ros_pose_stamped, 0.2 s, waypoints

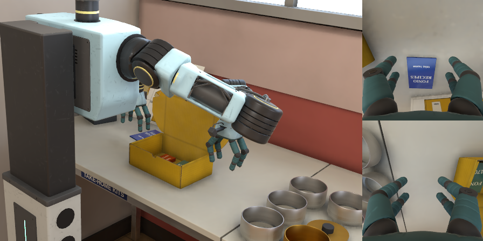R 358 -271 915, 0 0 -100, 1 100 0, 58, tips 19 -37 131, 19 37 131, -19 37 131, -19 -37 131. L 483 254 853, -1 -1 -100, 14 99 -1, 100, tips 18 58 131, 19 -58 131, -19 -58 131, -19 58 131. Base. Camera -744 -1010 1520, 72 60 -35, 66 -75 6
right_pose: {position: {x: 0.3582, y: -0.2709, z: 0.9146}, orientation: {x: -0.007, y: -1.000, z: 0.000, w: 0.001}}
right_gripper: {position: 0.0578}
right_thumb: {thumb_x: 0.0185, thumb_y: -0.0369, thumb_z: 0.1313}
right_index: {index_x: 0.0186, index_y: 0.0371, index_z: 0.1311}
right_middle: {middle_x: -0.0186, middle_y: 0.0372, middle_z: 0.1309}
right_ring: {ring_x: -0.0186, ring_y: -0.0371, ring_z: 0.1310}
left_pose: {position: {x: 0.4826, y: 0.2540, z: 0.8529}, orientation: {x: -0.068, y: -0.998, z: 0.004, w: 0.005}}
left_gripper: {position: 0.1001}
left_thumb: {thumb_x: 0.0182, thumb_y: 0.0582, thumb_z: 0.1314}
left_index: {index_x: 0.0186, index_y: -0.0581, index_z: 0.1313}
left_middle: {middle_x: -0.0186, middle_y: -0.0583, middle_z: 0.1313}
left_ring: {ring_x: -0.0186, ring_y: 0.0579, ring_z: 0.1314}
base: {forward: 0.0000, left: 0.0000, turn_left: 0.000}

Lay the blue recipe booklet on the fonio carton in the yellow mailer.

right_pose: {position: {x: 0.3581, y: -0.2710, z: 0.9146}, orientation: {x: -0.007, y: -1.000, z: 0.000, w: 0.002}}
right_gripper: {position: 0.0581}
right_thumb: {thumb_x: 0.0185, thumb_y: -0.0372, thumb_z: 0.1313}
right_index: {index_x: 0.0186, index_y: 0.0370, index_z: 0.1309}
right_middle: {middle_x: -0.0186, middle_y: 0.0378, middle_z: 0.1312}
right_ring: {ring_x: -0.0186, ring_y: -0.0372, ring_z: 0.1309}
left_pose: {position: {x: 0.5321, y: 0.2478, z: 0.8206}, orientation: {x: -0.081, y: -0.997, z: 0.000, w: -0.001}}
left_gripper: {position: 0.1004}
left_thumb: {thumb_x: 0.0186, thumb_y: 0.0588, thumb_z: 0.1315}
left_index: {index_x: 0.0186, index_y: -0.0585, index_z: 0.1312}
left_middle: {middle_x: -0.0186, middle_y: -0.0584, middle_z: 0.1312}
left_ring: {ring_x: -0.0186, ring_y: 0.0582, ring_z: 0.1313}
base: {forward: 0.0001, left: 0.0001, turn_left: 0.000}
